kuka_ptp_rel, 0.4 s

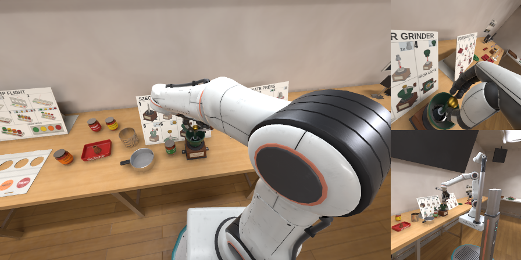R joints -35 3 116 -67 81 92, 523 143 1014, 8 -1 -100, 50 -87 5, 35, tips 21 38 176, 33 94 178, 9 95 178, -14 57 94, -30 56 84. Torso joints 486. Base. Head -1 48. Camera 19 156 1550, 67 -1 -74, -2 -100 0

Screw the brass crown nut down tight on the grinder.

PTP_REL {A1 7.61, A2 -11.61, A3 11.82, A4 9.87, A5 -31.97, A6 -21.98}
GRIP(35.1)
